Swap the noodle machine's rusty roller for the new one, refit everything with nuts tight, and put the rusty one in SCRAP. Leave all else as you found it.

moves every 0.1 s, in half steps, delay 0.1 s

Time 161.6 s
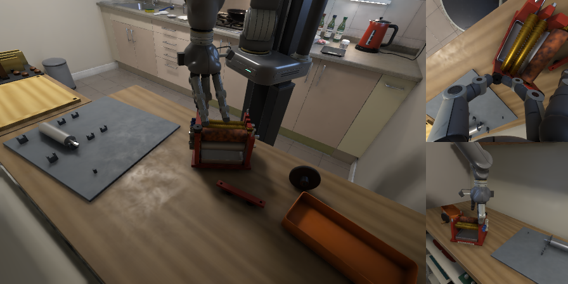C540 R495578392500600501547500412016t500479675i530626655m500519677r470626655e544446450

R500500500498410499500
R500500500500418500500
R500500500500438500500e498500499
R500500500500458500500
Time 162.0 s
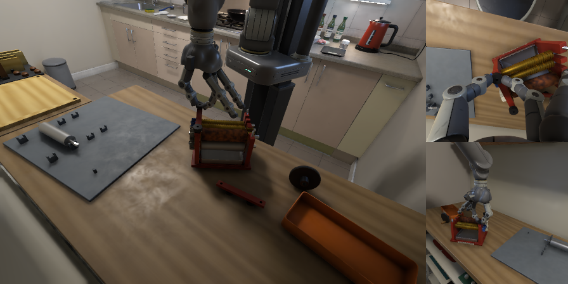C540 R495578392500600500591500459016t500479675i530626655m500519677r470626655e541446453

R500500500500478500500
hold
hold
Rt500520492m500469485
Rt500507497m500489496
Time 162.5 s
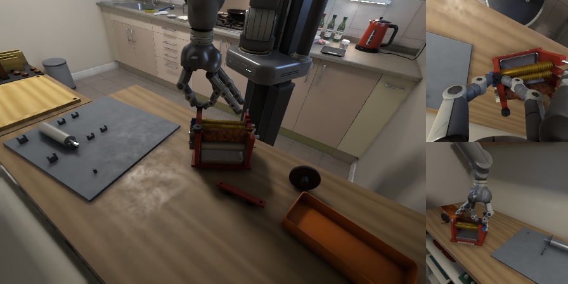C540 R495578392500600500596500473016t500479675i530626655m500519677r470626655e541446452

Rt500499500m500501500
Rt500498500m500502500
Rt500497500m500503500
Rt500496500m500503500
R500500500t500493500i500499501m500506500r500499501
hold
Rt500496501
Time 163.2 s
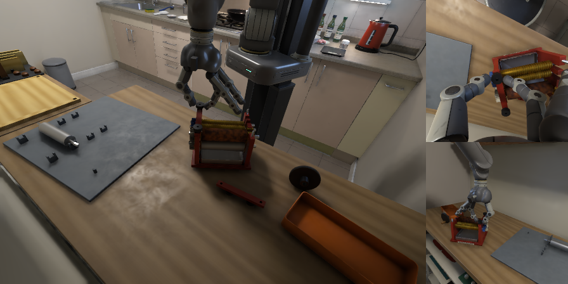C540 R495578392500600500596500472027t500474675i530626655m500524678r470626656e541446452

Ri500499501
R500500500500502500500
R500500500500516500500
R500500500500532500500
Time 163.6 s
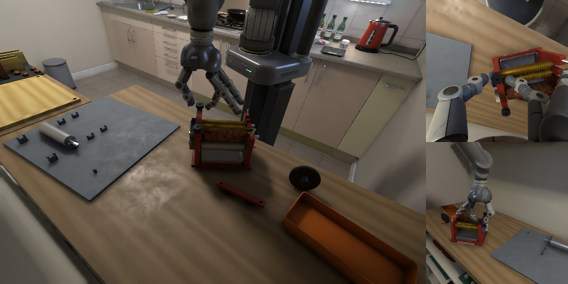C540 R495578392500600500596500472035t500470676i530625657m500528678r470625656e541446452

R500498500500554500500
R500498500500574500500
R500500500500588500500
R500500500500596500500
